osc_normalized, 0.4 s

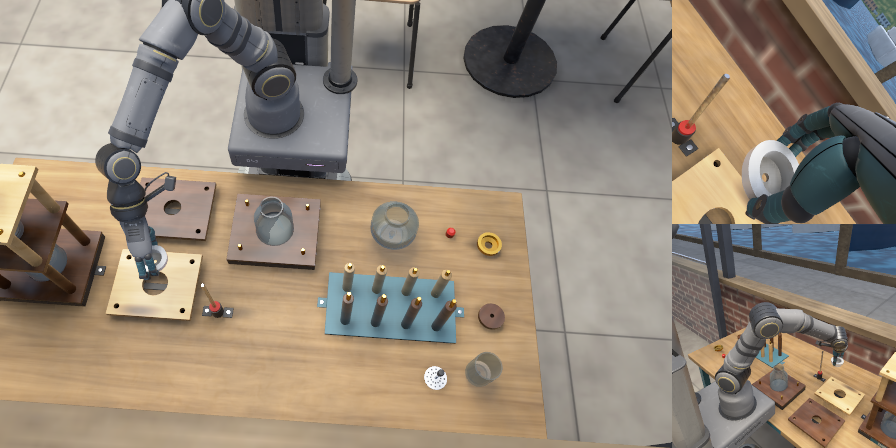R 496 -190 204, -1 0 -100, 98 18 -1, 50, tips 13 7 105, 18 70 105, 3 70 105. Base. Camera 890 176 1206, -45 0 -90, -6 100 3

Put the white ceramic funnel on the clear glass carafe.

[-0.003, 0.006, 0.003, 0.000, 0.000, 0.000, 0.11, 0.000, 0.000, 0.000, 0.000, 0.000, 0.000, 0.000, 0.000, 0.000, -0.265, 0.489, 0.000]
